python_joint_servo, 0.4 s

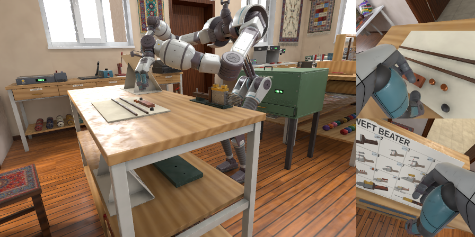R joints 96 75 -51 122 -95 87 -132, 597 -335 1094, -26 16 -95, 96 0 -27, 50, tips 21 23 153, 30 93 155, 6 93 155. L joints 80 30 -46 89 17 -112 86, 843 263 888, -2 -1 -100, -50 -87 1, 9, tips 24 -37 133, 26 -80 136, 9 -54 93. Torso joints 428. Camera 1108 1272 1034, -39 -88 -29, -91 42 -4
right.servo_j([1.682, 1.304, -0.892, 2.123, -1.666, 1.524, -2.299])
right.gripper.move(0.050)
right.move_thumb(0.021, 0.023, 0.153)
right.move_index(0.030, 0.093, 0.155)
right.move_middle(0.006, 0.093, 0.155)
left.servo_j([1.402, 0.522, -0.797, 1.556, 0.295, -1.952, 1.505])
left.gripper.move(0.009)
left.move_thumb(0.024, -0.037, 0.133)
left.move_index(0.026, -0.080, 0.136)
left.move_middle(0.009, -0.054, 0.093)
torso.move(0.428)

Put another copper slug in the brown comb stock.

right.servo_j([1.681, 1.305, -0.892, 2.124, -1.665, 1.522, -2.298])
right.gripper.move(0.051)
right.move_thumb(0.021, 0.022, 0.153)
left.servo_j([1.433, 0.427, -0.813, 1.411, 0.230, -1.951, 1.578])
